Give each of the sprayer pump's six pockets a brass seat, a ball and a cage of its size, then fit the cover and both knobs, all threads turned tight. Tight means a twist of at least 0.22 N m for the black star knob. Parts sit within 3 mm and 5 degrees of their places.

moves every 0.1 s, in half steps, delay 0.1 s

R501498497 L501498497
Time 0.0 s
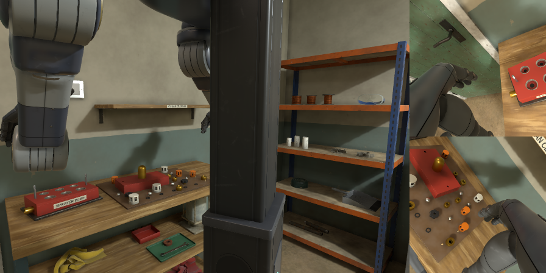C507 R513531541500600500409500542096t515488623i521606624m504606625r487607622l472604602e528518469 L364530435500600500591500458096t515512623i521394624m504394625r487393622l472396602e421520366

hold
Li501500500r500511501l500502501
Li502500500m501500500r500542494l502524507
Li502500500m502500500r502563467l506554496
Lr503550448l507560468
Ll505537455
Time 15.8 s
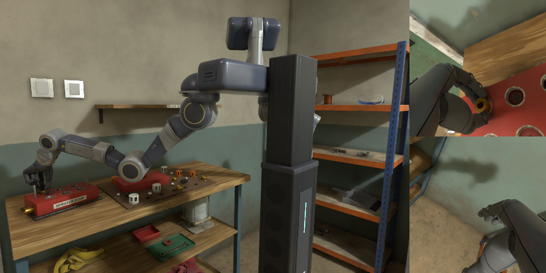C507 R635570611500600500433500574096t515488623i521606624m504606625r487607622l472604602e620557539 L346581472500600500590500457020t515472625i524436625m506438626r490457556l478458551e442552453

L502470499t500503500i500495500m500496500
L506446504500498500500t500507500i500492500m500492500r500501502l500501501
L517428519500496500500t500508499i500492500m500490499r500503503l501502505
L529426533500494500500r500502506l500501503
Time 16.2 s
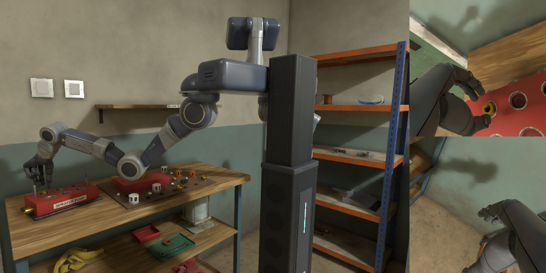C507 R635570611500600500433500574096t515488623i521606624m504606625r487607622l472604602e621557539 L347573473500600500591500458032t515477625i524430625m506431625r490458557l478459552e441550454

L546444553500492500500m500496500r500501504l501501505
L561472568500488500500t500501500l501501504
L566496576502486499500r500500502
L566508576502488499500r500500502l500501502
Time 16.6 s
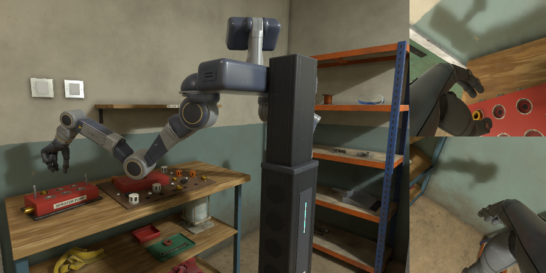C507 R635570611500600500433500574096t515488623i521606624m504606625r487607622l472604602e621557539 L357563486499600500594501465042t515482624i524426625m506425625r490460562l479460557e444552460

L566514576499488498500r500500502l500500502
L564518575499488498500r500500502
L564520575500486500500r500500502
L564520575500486500500r500500502
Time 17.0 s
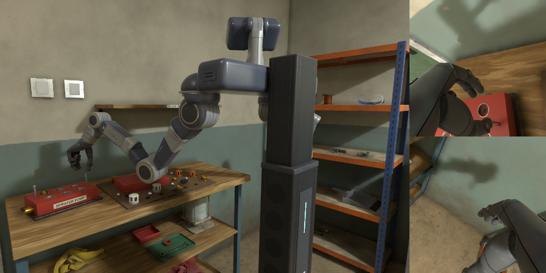C507 R635570611500600500433500574096t515488623i521606624m504606625r487607622l472604602e621557539 L372567503500600500597500474042t515482624i524426625m506425625r490460564l478461560e453558466

L566522575500488500500
L566522575502488499500
L564522575501488497500
L563524573499488498500
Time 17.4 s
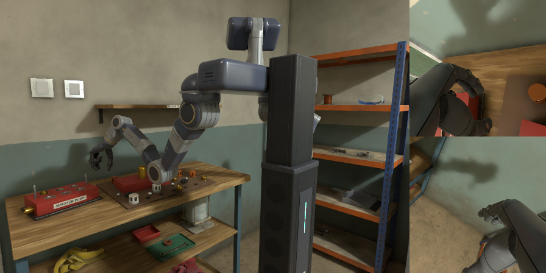C507 R635570611500600500433500574096t515488623i521606624m504606625r487607622l472604602e621557539 L386571520500600501599501484042t515482624i524426625m506425625r490460566l479461560e462561472

L563524573500486500500
L563524573500486500500
L563524573500488500500
L563524573500488500500
